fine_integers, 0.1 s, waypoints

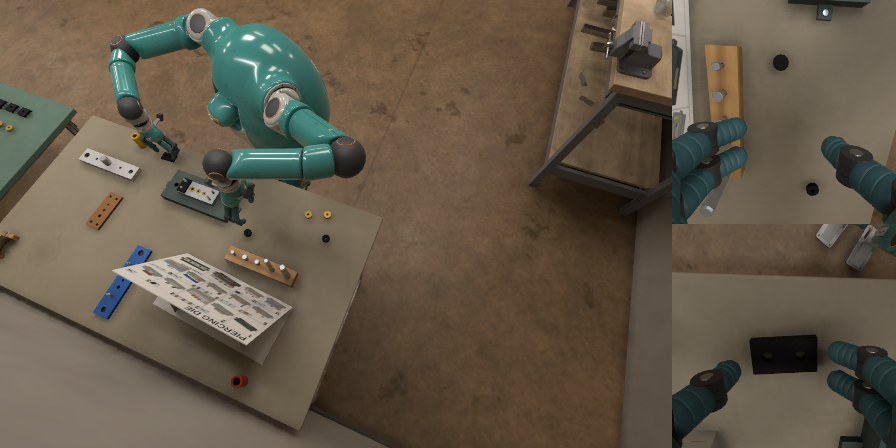R 396 -142 890, 0 0 -100, -57 82 0, 61, tips 0 -39 146, 12 39 147, -12 39 147. L 291 367 1070, 0 0 -100, -87 -50 0, 52, tips 0 35 146, 12 -34 146, -12 -34 147. Base. Camera 337 903 1983, -23 -33 -92, -79 61 -2
39559,-14199,88981,9390,-29949,-38,6103,0,-3946,14588,1152,3853,14654,-1151,3880,14661,29144,36744,106974,-27182,15679,-44,5215,0,3531,14552,1152,-3395,14637,-1152,-3393,14664,0,0,0

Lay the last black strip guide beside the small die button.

39594,-14197,88204,9575,-29907,-37,6134,0,-3975,14590,1151,3890,14657,-1152,3916,14664,29151,36783,107044,-27141,15650,135,5194,0,3520,14579,1152,-3446,14643,-1152,-3440,14669,-7,73,-8
